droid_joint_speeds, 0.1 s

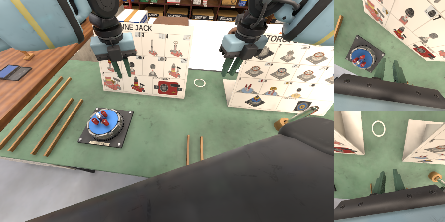R joints 133 64 -91 109 -82 97 -127, 482 -340 189, 0 0 -100, -13 -99 0, 21. L joints 134 8 -97 68 103 -90 57, 585 19 189, 1 0 -100, -3 -100 0, 21. Torso joints 340. Base. Camera 203 -21 478, 53 -17 -83, -30 -95 0

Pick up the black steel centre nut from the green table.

[0.01, 0.01, 0.00, 0.02, 0.00, 0.00, 0.01, 0.81, 0.01, 0.01, 0.00, 0.03, 0.00, 0.00, 0.02, 0.81, 0.000, -0.027, -0.119, -0.26]
